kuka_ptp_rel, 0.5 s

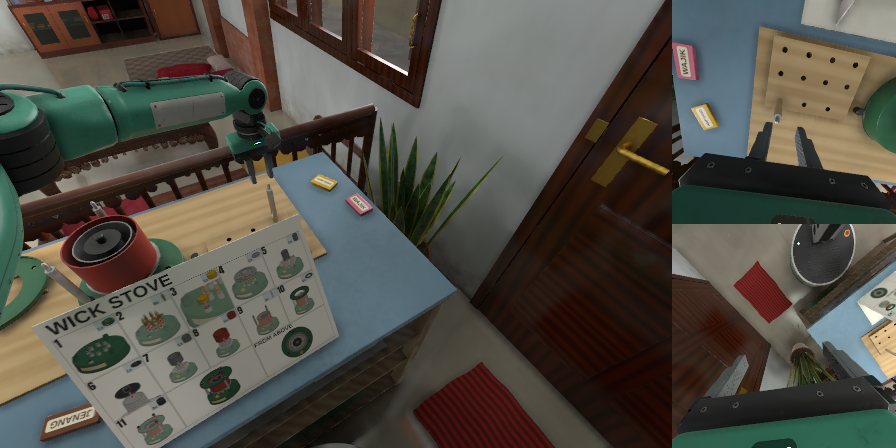R joints 165 71 -126 110 -57 115 -140, 390 -428 543, 0 0 -100, 0 100 0, 110. L joints 96 24 -109 64 102 -78 70, 745 186 200, 1 1 -100, -52 86 0, 34. Torso joints 687. Base. Head 0 47. Camera 135 -2 678, 68 0 -73, 0 -100 0

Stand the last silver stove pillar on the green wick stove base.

R: PTP_REL {A1 -0.02, A2 0.03, A3 -0.02, A4 -0.03, A5 -0.04, A6 0.01, A7 -0.05}
L: PTP_REL {A1 -0.57, A2 -1.16, A3 0.44, A4 -1.16, A5 -0.08, A6 0.16, A7 -0.55}
